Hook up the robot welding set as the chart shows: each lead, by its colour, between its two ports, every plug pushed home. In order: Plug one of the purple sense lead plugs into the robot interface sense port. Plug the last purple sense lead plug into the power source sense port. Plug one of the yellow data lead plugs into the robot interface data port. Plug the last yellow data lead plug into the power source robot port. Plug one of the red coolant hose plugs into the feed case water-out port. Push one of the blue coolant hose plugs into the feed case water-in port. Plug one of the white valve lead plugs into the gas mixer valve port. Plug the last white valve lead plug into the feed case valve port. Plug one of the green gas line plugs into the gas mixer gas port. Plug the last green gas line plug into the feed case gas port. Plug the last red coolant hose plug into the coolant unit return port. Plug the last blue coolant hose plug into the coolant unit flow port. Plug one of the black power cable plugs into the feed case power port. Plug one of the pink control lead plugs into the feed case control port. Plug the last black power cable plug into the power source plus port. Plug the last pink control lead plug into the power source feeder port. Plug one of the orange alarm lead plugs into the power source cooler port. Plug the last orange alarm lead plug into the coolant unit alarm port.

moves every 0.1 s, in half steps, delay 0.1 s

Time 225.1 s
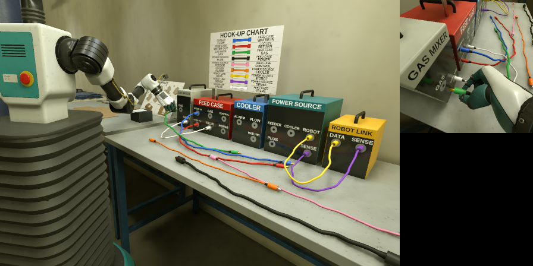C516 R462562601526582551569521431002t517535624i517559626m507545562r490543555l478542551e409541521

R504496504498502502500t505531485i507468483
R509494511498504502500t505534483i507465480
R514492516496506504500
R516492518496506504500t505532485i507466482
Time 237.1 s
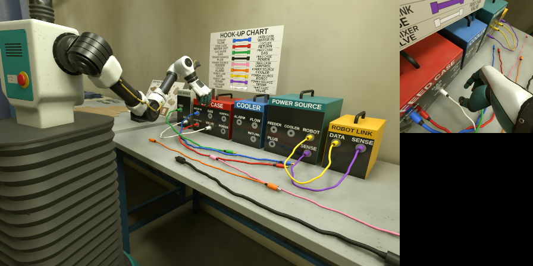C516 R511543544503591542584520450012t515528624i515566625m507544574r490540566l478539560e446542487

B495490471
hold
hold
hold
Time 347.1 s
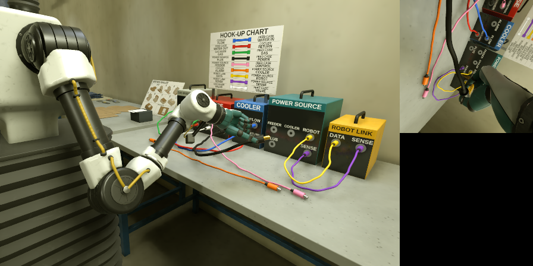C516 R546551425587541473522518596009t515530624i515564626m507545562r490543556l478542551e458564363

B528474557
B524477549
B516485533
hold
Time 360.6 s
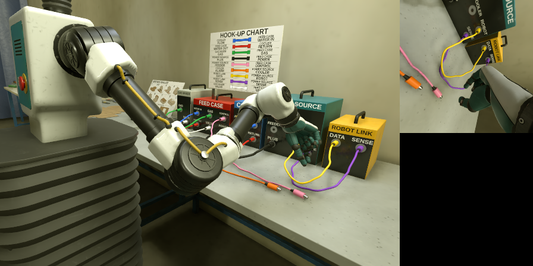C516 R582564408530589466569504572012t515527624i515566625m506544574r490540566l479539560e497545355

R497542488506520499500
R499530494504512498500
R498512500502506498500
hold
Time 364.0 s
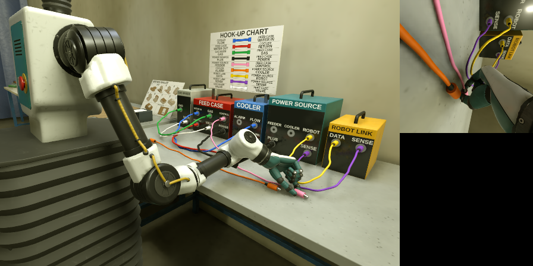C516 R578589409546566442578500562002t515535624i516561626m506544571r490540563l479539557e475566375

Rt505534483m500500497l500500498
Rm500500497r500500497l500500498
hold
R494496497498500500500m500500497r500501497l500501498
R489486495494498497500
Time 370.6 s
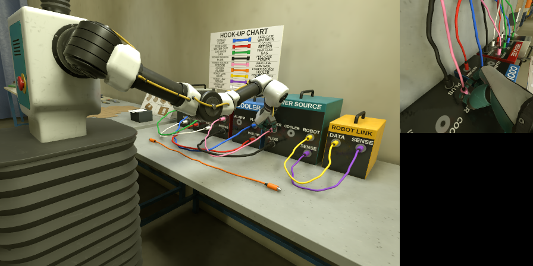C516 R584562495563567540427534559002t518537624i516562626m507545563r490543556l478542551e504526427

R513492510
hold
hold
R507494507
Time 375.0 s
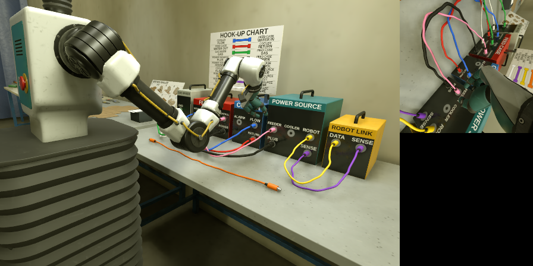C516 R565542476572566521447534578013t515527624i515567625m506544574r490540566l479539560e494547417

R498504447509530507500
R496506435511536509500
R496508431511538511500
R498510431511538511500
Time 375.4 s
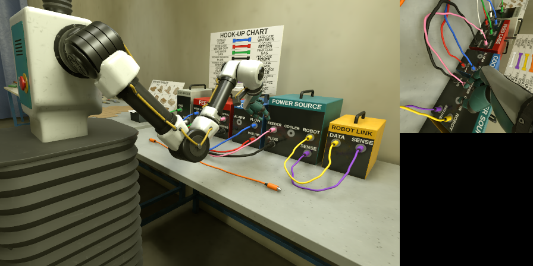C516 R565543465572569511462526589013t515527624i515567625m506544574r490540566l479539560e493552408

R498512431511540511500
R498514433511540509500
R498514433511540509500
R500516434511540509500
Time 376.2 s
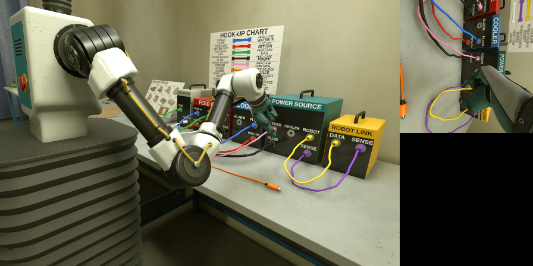C516 R565551438559579486510509599013t515527624i515567625m506544574r490540566l479539560e493555377

R499528437511540509500
R501532440511540511500
R501536442511538511500
R500542446513540510500
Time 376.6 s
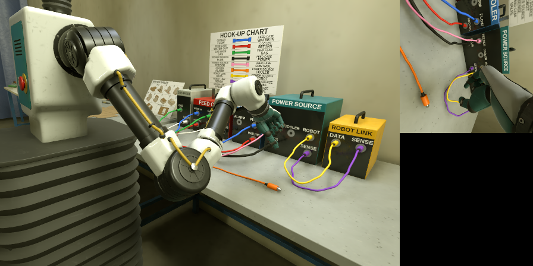C516 R565558426549584478536504593013t515527624i515567625m506544574r490540566l479539560e492552360

R500548452511540509500
R500554462511536509500
R501554472509532509500
R500544484505522505500
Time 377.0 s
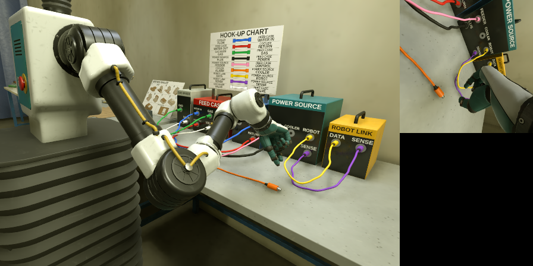C516 R565568416537589474557500582013t515527624i515567625m506544574r490540566l479539560e489549350

R497532492504514504500
R498514498
R498504500500502500500
hold
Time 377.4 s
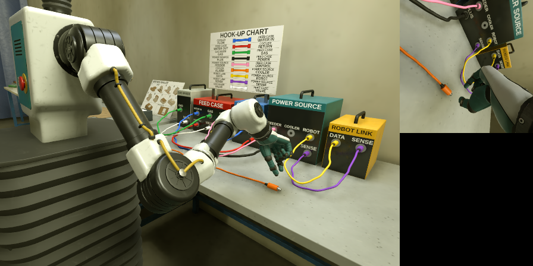C516 R565574415532591473564500576013t515527624i515567625m506544574r490540566l479539560e486552350

hold
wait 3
R500496502
hold
hold
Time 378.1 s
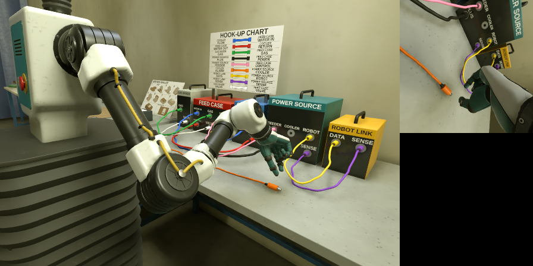C516 R565574415533591473564500577013t515527624i515567625m506544574r490540566l479539560e485552350

hold
R496502504496502496500
R491508507491502489500
R486520512484504482500
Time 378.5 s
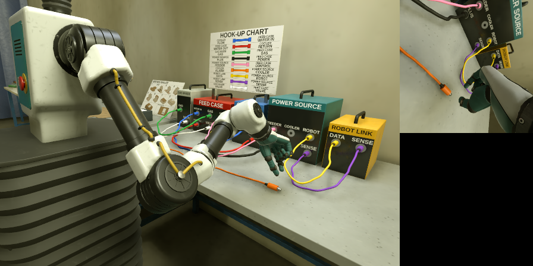C516 R565574415534590472565499576013t515527624i515567625m506544574r490540566l479539560e485553351

R482528516477504475500
R480534518473506471500
R480534518471506470500
R482534514475506475500
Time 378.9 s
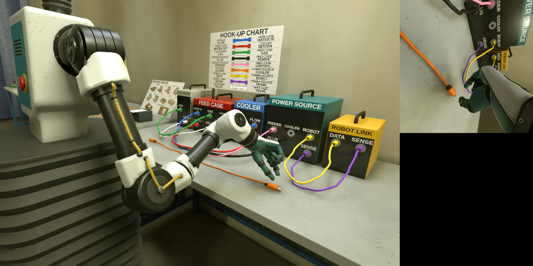C516 R563579417547578458567500574013t515527624i515567625m506544574r490540566l479539560e472565366

R487534511480504480500
R491534505
R496532504
R498524502500500498500
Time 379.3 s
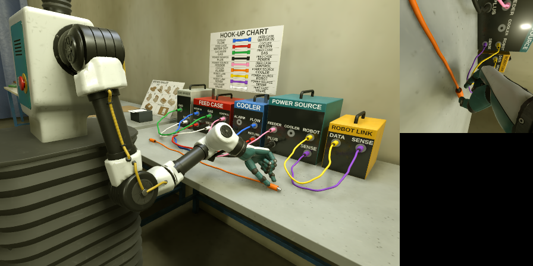C516 R561586419554567449569500572013t515527624i515567625m506544574r490540566l479539560e461571377

R498518500
hold
hold
R498500500t501504499i501495499l500500499
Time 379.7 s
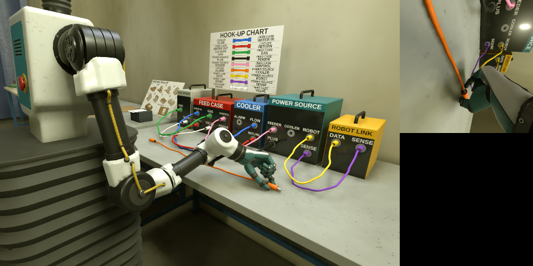C516 R561589419554567449569499572013t514527624i515567625m506544574r490540566l479539560e459571376

Rt502515496i502484495m500500497r500500498l500500498
Rt503527491i504473490r500500497l500500497
Rt504530487i506471486m500500497r500500497l501500497
Rm500500497r500500497
Rt504529487i506471486m500500497r500500497l501501497
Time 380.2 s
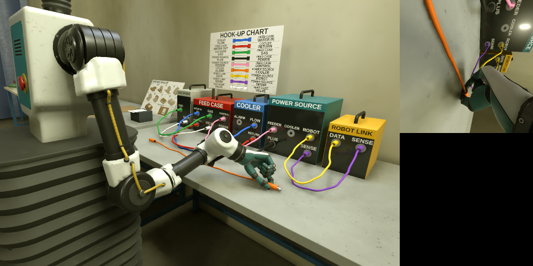C516 R561589419554567449569499572003t515534623i516560624m506544571r490540563l479539557e459571376

Rm500500497r500500497
Rm500500497r500500497l500500498
Rm500500497r500500497l500500498
hold
R498498502498500500500m500500497r500501498l500501498
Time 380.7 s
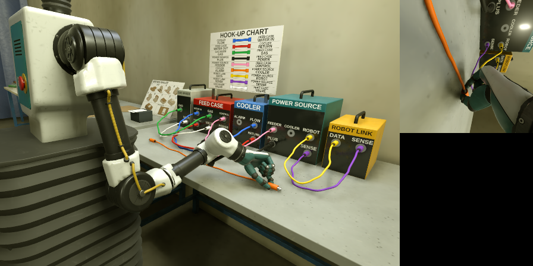C516 R561589419554567449569499572003t515534623i516560624m506544566r491540559l479540553e459571376

R498490502496498498500
R498480502491496493500
R498460502485490488500t504526489i505474488m500501498r499501499l500501499
R496448502482484486500t503519493i504481493
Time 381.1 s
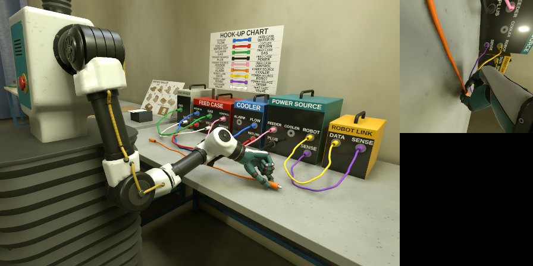C516 R561587419557563448568500574003t515534623i516560624m507544564r491541557l479540551e459571377

R498438500479476487500t502511497i502489497r499501499
R500436500477468489500i501488496r500501499l500501499
R504434500479464491500r500502499l500501500
R506432501481464494500t502514496i501485495
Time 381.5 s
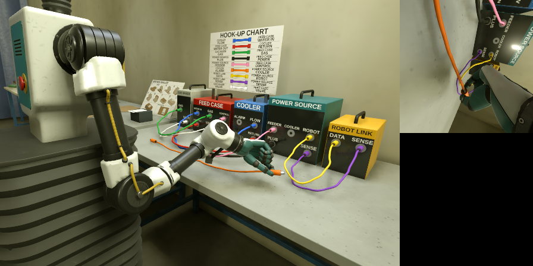C516 R561576419570551451554506584005t515533623i516561625m507545562r490542556l478542550e459571374

R510432501480464496500
R516430504480464496500
R521432507482464500500
R527436509484468502500
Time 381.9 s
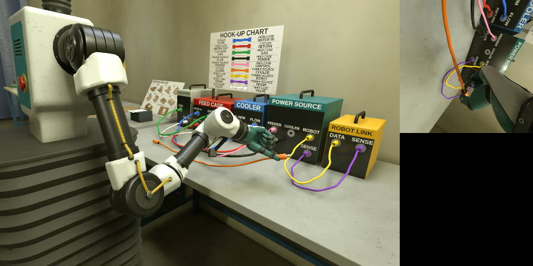C516 R564563420582543463533517593004t516533624i516561625m507545562r490543556l478542551e466567365

R525450509486474502500t501516494i503484494m500500501
R517466508490484503500t501514495i503485495
R507480505494492501500
Ri502485495
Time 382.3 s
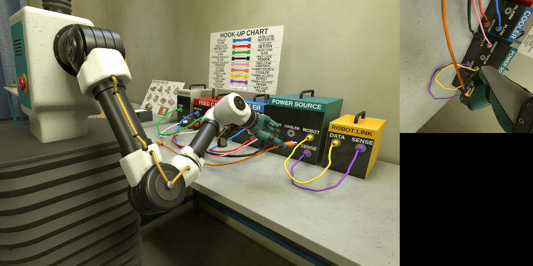C516 R569555421587542473518525595004t516534623i516561625m507545563r490543556l478542551e479560358

R498496502500498500500
hold
hold
hold
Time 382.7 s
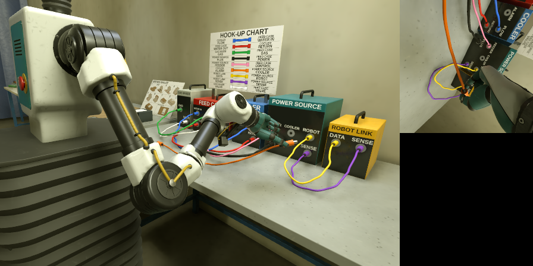C516 R569554422587542473517526595004t516534623i516561625m507545563r490543556l478542551e480559357

hold
B500500501
B500500511
B500500528
B499500546
B499500556
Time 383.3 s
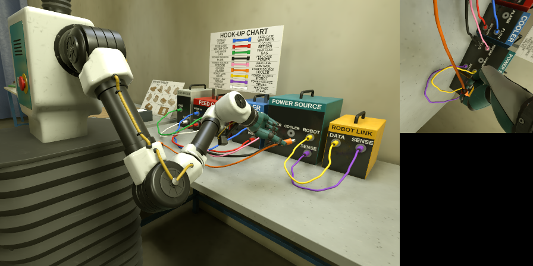C516 R569554427588542476513526596004t516534623i516561625m507545563r490543556l478542551e482559360

B499500557
B499500547
B499500530
hold
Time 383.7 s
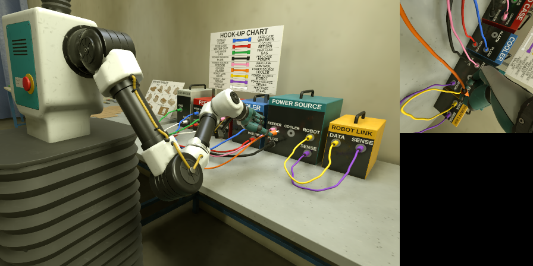C516 R565554452590542490499526597004t515534623i516561625m507545563r490543556l478542551e488559372

hold
hold
hold
hold
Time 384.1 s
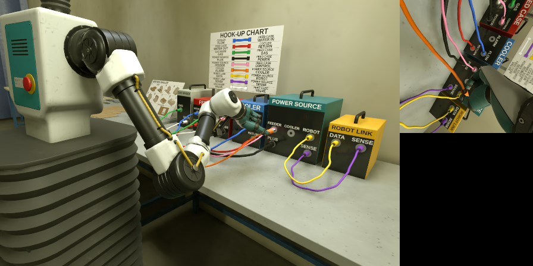C516 R564554454590542492497526597004t515534623i516561625m507545563r490543556l478542551e489559373

R504494504498496502500
R513490510496492504500
R526486517491484505500
R537486525487476507500t500513496
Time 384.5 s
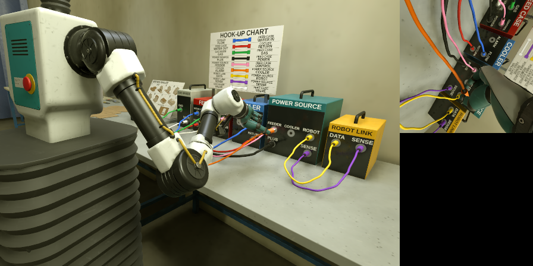C516 R565554456590543494493527596004t515534623i516561625m507545563r490543556l478542551e491557373

R543490527487470511500t500515495i503483494
R543496529486470512500t501519493i504480492
R543500527488468515500t502522491i504477490
R541506529490468515500t503525490i504474488
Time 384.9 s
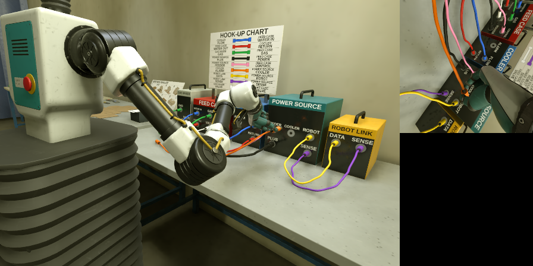C516 R574553461587549506474535590004t515534623i518560625m507545563r490543556l478542551e501550375

R541508527492468515500t504528487i503471485
R539512529492468515500t505531485i505468483
R541514529492468515500
R541518531494468513500
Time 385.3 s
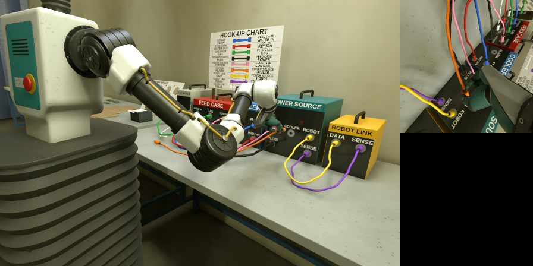C516 R582556467578558521452536580003t514535623i516560625m507545563r490543556l478542551e508545382

R540520533497470510500
R536520533497474508500
R527516527498482504500
R516508518500490502500
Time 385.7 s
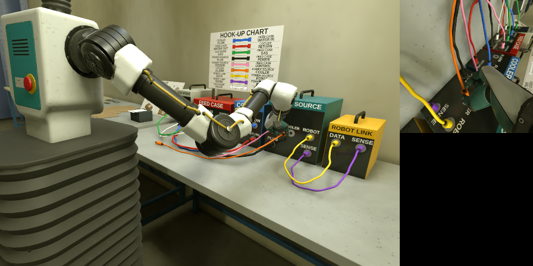C516 R590561474569564533435534568003t514535623i517560625m507545563r490543556l478542551e512541396

R505502507500496500500t505528488i505471485
R500496500500498500500t504520493i503478491m500500499
Rt504512497i502485495l500500499
Rt503513496
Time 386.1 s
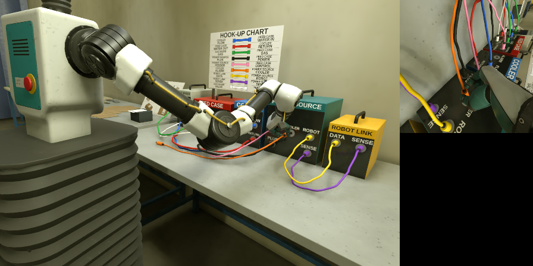C516 R591562476568565535433534566004t515534623i516560625m507545562r490543556l478542551e513539401

Ri502486495l501500500
Rt501514495
R500498502500502500500
R505498507498504500500
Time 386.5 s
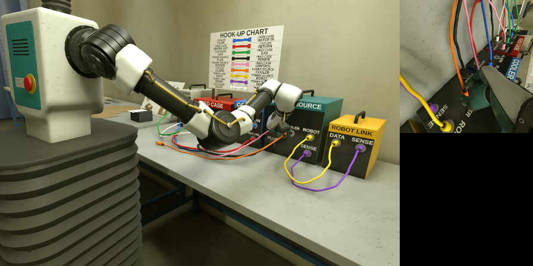C516 R591562476568565535433534566004t516533624i516560625m507545562r490543556l478542550e513539401

R512498514498506502500
R516496520498506502500
R516498520
R514496518
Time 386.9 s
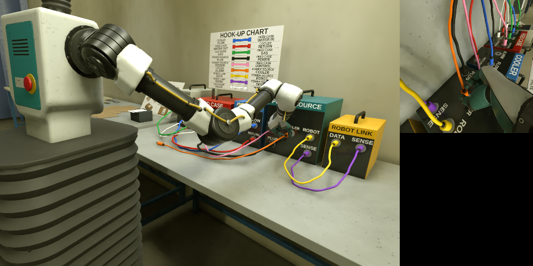C516 R594563479568566532435534568004t516533624i516560625m507545562r490543556l478542550e513538407

R509496511500502500500t500514496m500500501
R507492507t500514495i503485494
R505494505t500518494i503481493
Rt501522492i504478491
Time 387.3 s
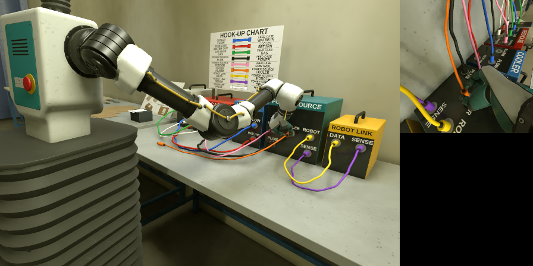C516 R596563481568566531435534568004t516533624i516560625m507545563r490543556l478542550e514535412

Rt501525490i504475489
Rt501528487i504472486
Rt501531485i501469483
Rt502531485i504468483
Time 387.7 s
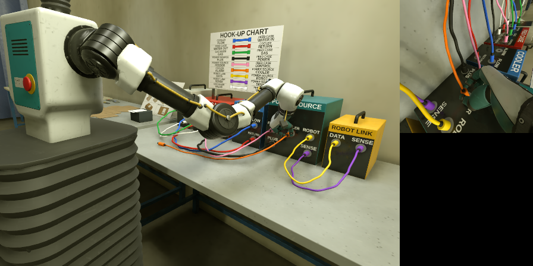C516 R596563481568566531436534568003t516534623i517560625m507545563r490543556l478542550e514535412

R503490506
R507488511
R512486514
R516488514
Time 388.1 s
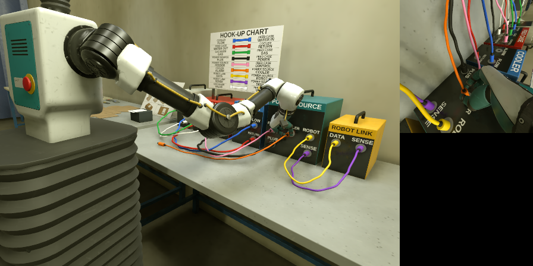C516 R596563481568567531435534568003t516535623i516560625m507545563r490543556l478542550e514535413

R518490514
R517492510
R515490512
hold
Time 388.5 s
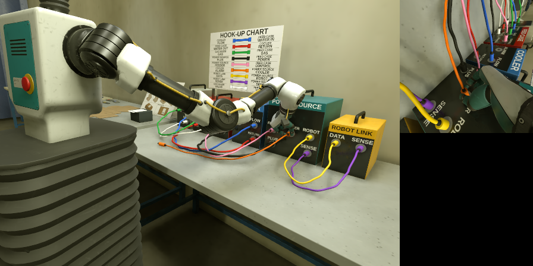C516 R597563482567567531435534568003t517535623i516560625m507545563r490543556l478542550e514532416

hold
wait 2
R509492509
R504492504
R498494500
